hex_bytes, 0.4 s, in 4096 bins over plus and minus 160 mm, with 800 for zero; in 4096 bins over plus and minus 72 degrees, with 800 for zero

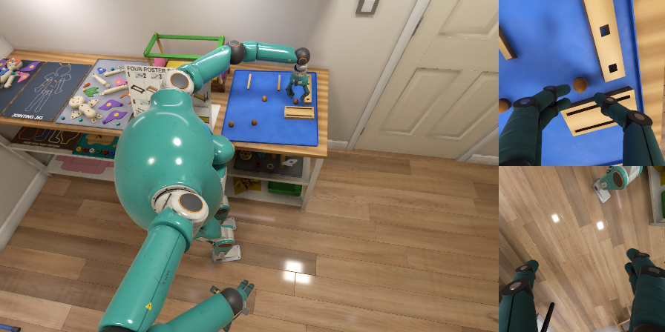R -90 960 29, 1 100 1, 49 -1 87, 126, tips 0 -75 146, 12 74 147, -12 74 147. L 193 963 979, 1 100 0, 88 -1 -48, 34, tips 0 26 146, 12 -25 147, -12 -24 147. Base. Camera 1024, -5 86 51, 100 5 0

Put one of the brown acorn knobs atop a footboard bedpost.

8008008008008008000008008008008008008008008008008267F1925800800800BA7800800800800800800800800800800800800
